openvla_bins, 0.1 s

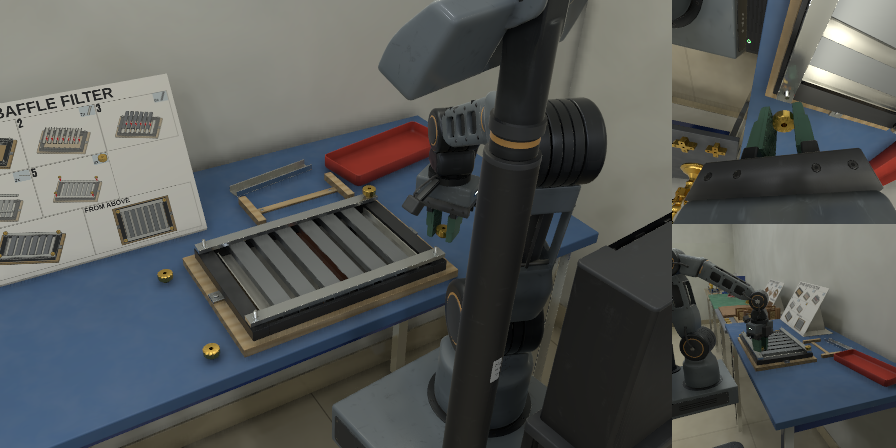R 184 8 1227, -1 83 55, -86 -29 42, 23. Base. Camera 766, 1 -83 -56

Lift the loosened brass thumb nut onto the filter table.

131 127 130 129 159 150 0 128 128 128
